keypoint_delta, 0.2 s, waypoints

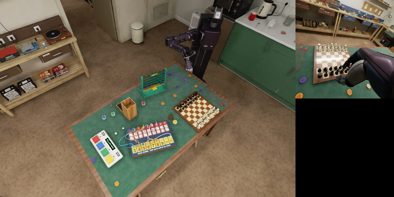R 425 1157 1172, 34 94 1, 2 0 -100, 13, tips 13 22 104, 12 57 106, 6 36 63, -8 33 55, -18 33 50. Base. Camera 1472, 0 81 59, 100 0 0

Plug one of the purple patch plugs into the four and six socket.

R503506506493503491496501500t501500500i500500499m500500500r500500500l500500500 B500500500
